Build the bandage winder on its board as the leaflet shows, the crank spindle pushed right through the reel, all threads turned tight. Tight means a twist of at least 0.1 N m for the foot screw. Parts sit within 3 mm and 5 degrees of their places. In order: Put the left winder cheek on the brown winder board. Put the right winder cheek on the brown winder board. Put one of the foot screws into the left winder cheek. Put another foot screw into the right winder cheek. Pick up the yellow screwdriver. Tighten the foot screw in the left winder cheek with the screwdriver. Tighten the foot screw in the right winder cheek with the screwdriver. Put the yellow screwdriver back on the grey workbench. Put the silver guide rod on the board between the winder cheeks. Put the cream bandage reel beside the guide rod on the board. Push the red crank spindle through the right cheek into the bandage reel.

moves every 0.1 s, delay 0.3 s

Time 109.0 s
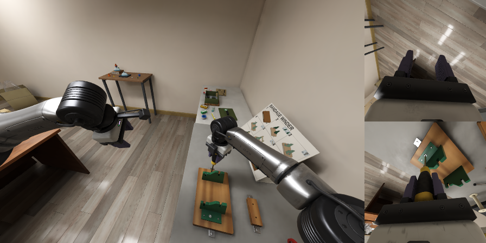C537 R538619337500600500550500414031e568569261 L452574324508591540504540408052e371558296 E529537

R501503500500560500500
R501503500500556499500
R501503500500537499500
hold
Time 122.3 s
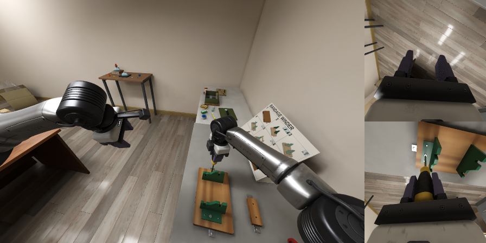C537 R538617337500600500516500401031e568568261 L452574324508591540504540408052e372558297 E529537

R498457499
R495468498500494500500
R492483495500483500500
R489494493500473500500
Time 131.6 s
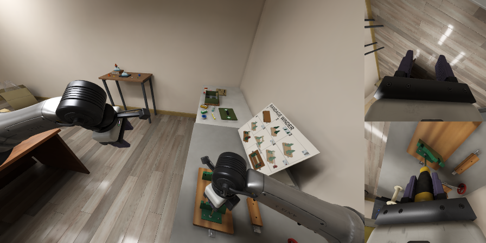C537 R529617290500600500577500563030e597578245 L452574324508591540504540408052e372558297 E529537

R500500501500440500500
R500500501500441500500e500496500
R500500501500441500500
R500499501500441500500
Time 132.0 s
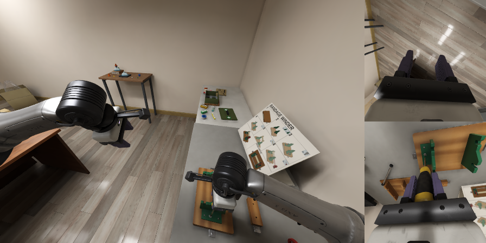C537 R529617290500600500503500600030e597578245 L452574324508591540504540408052e372558297 E529537

R500500501500440500500
R499500501500440500500
R499500501500444500500
R499500501500464500500
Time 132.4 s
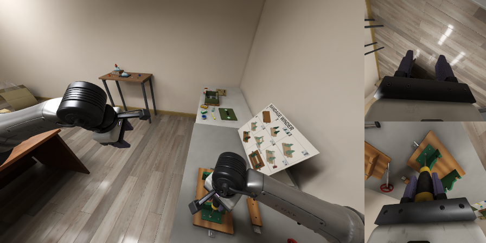C537 R529617291500600500420500559030e597578245 L452574324508591540504540408052e371559296 E529537

hold
hold
hold
R501503500
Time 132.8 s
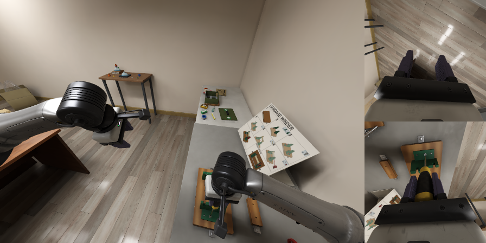C537 R529617291500600500401500510030e596578245 L452574324508591540504540408052e372559296 E529537

R501506500500504500500
R501505499500523500500
R501503500500545500500
R501503499500557499500
R501503499500560499500
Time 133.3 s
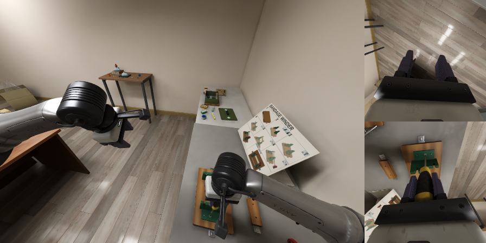C537 R529618291500600500401500516030e597579245 L452574324508591540504540408052e372559296 E529537

R501503499501560499500
R501502499500560500500
R500502499500560500500
R500502499500560499500
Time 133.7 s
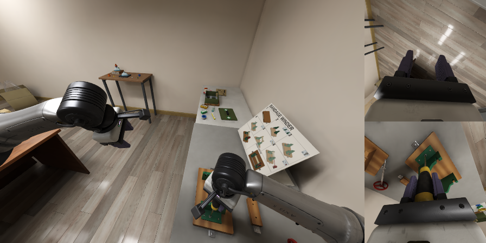C537 R529619291500600500434500575030e597579245 L452574324508591540504540408052e371559296 E529537

R499502499500560499500
R499502499501561499500
R499502499501560499500
R500502500500560500500
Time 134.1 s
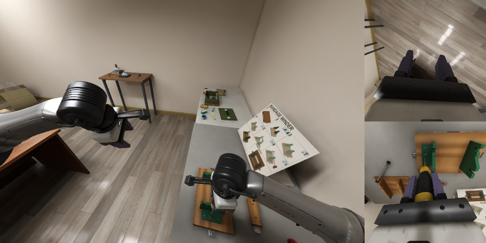C537 R529619290500600499524501597030e597580245 L452574324508591540504540408052e371559296 E529537

R500502500500560500500
R499502500500560499500e499498501
R499503500501560499500
R499503501500560499500
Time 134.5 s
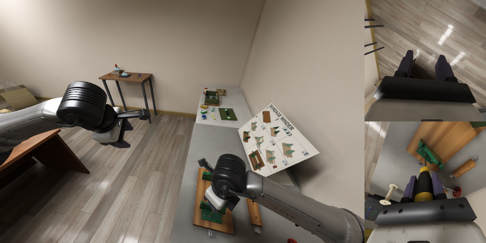C537 R529619290500600499584501555030e597581245 L452574324508591540504540408052e372559296 E529537

R499503501500560499500
R499503501500560499500
R500503501501560499500
R501503501501560500500
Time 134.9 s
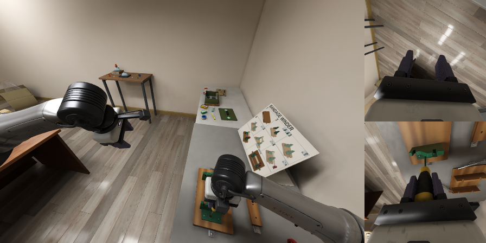C537 R527623291499600499596500472030e595584246 L450578325508591540504540408052e370562297 E529537

R501503501501560500500
R501503501500556499500
R500503501500536499500
R500503500500514499500
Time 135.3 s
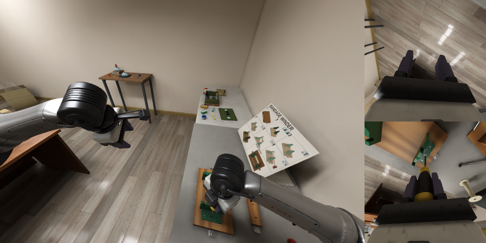C537 R528619291499600500532500405030e596582245 L452574324508591540504540408052e371559296 E529537

hold
R501503500
R501502500
R501499500
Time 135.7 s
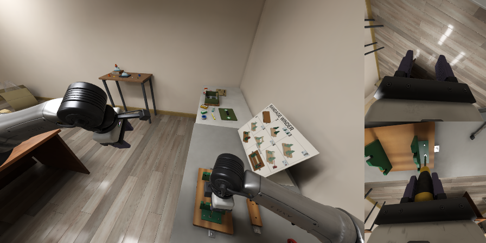C537 R528619291500600500490500400030e596582246 L452574324508591540504540408052e371559296 E529537

R501496500501497500500
R500495500501477500500
R500497499500455500500
R500499499500443499500
R500500499500441500500
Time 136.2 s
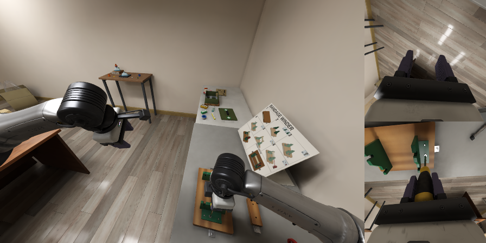C537 R529618291500600500503500400030e596581245 L452574324508591540504540408052e371559296 E529537

R500500499500440500500
R501500499500441500500
R501499499500441500500
R501500500500441500500
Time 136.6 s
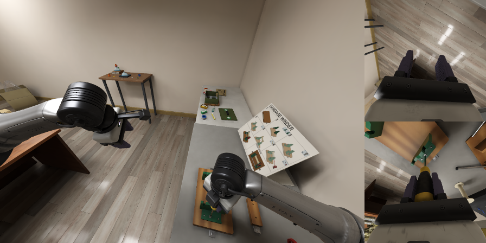C537 R528618290500600500569500427030e596581245 L452574324508591540504540408052e371559296 E529537

R501500500500440500500
R501500500500440500500
R501499500500441500500
R501500500500441500500
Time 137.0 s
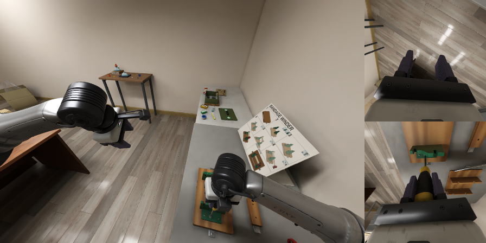C537 R529618290500600500599500515030e596581245 L452574324508591540504540408052e371559296 E529537

R501500501500441500500
R501500501500441500500
R501499501500441500500
R500499501500440500500
